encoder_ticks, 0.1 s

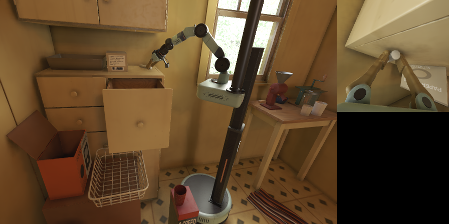R joints -11 33 89 -39 18 49, 544 53 1140, 71 -6 -70, 7 100 0, 16. Torso joints 853. Camera -163 990 1326, 45 -79 -41, -85 -52 6
1918,2426,3056,1600,2252,2605,16,853

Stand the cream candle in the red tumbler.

1914,2401,3064,1626,2267,2580,14,853
